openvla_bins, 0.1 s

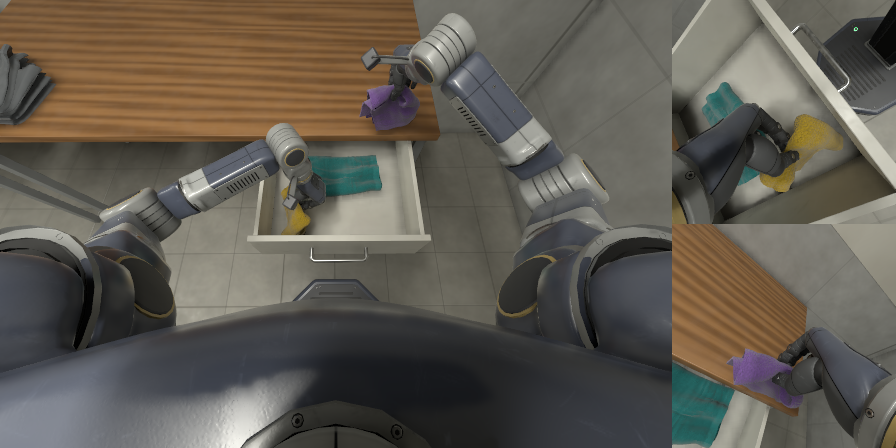R 143 -327 577, 0 19 98, 0 -98 19, 6, tips 16 33 125, 22 54 126, 5 53 126, -13 49 122, -28 50 110. L -101 -54 684, -50 32 81, -87 -18 -47, 4, tips 21 -28 124, 22 -47 125, 7 -45 125, -13 -47 122, -27 -49 109. Base. Head 0 69. Camera 1378, 0 -36 -93

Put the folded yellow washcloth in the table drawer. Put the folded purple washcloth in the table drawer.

128 128 128 128 128 128 1 128 128 128 128 128 128 128 128 128 128 128 128 128 128 128 135 129 130 128 128 128 0 128 128 128 128 128 128 128 128 128 128 128 128 128 128 128 128 128 128 128 128
